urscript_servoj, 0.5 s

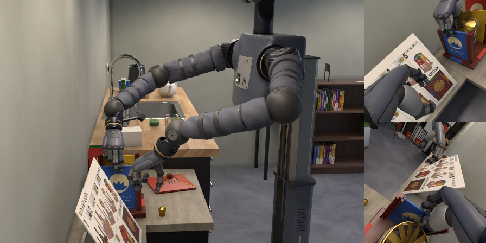R joints 71 21 -93 67 110 -43 -52, 581 10 187, 2 8 -100, 12 99 8, 0, tips 15 39 124, 23 54 125, 5 54 125, -10 43 56, -22 42 51. L joints 67 65 -91 103 74 -34 14, 521 251 203, -7 -12 -99, -87 50 0, 44, tips 15 -17 124, 23 -76 126, 6 -77 126, -10 -40 66, -22 -39 59. Torso joints 881. Base. Camera 771 1583 735, -25 -94 -23, -97 26 1
servoj([1.2462, 0.3596, -1.6236, 1.1744, 1.9213, -0.7489, -0.9134]) # right
rq_move(255) # right
set_thumb([0.015, 0.039, 0.124]) # right
set_index([0.023, 0.054, 0.125]) # right
set_middle([0.005, 0.054, 0.125]) # right
set_ring([-0.010, 0.043, 0.056]) # right
set_little([-0.022, 0.042, 0.051]) # right
servoj([1.1661, 1.1276, -1.5823, 1.7951, 1.2937, -0.5852, 0.2461]) # left
rq_move(139) # left
set_thumb([0.015, -0.017, 0.124]) # left
set_index([0.023, -0.076, 0.126]) # left
set_middle([0.006, -0.077, 0.126]) # left
set_ring([-0.010, -0.040, 0.066]) # left
set_little([-0.022, -0.039, 0.059]) # left
set_torso([0.881])
set_base([0.000, 0.000, 0.0000])

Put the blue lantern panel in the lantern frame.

servoj([1.2344, 0.3541, -1.6203, 1.1620, 1.9185, -0.7449, -0.9237]) # right
rq_move(228) # right
set_thumb([0.015, 0.033, 0.124]) # right
set_index([0.023, 0.060, 0.125]) # right
set_middle([0.005, 0.059, 0.125]) # right
set_ring([-0.011, 0.042, 0.057]) # right
set_little([-0.021, 0.042, 0.050]) # right
servoj([1.1661, 1.1275, -1.5822, 1.7948, 1.2945, -0.5852, 0.2455]) # left
set_middle([0.006, -0.076, 0.126]) # left
set_ring([-0.010, -0.041, 0.065]) # left
set_little([-0.021, -0.039, 0.060]) # left
set_base([0.000, 0.000, -0.0006])
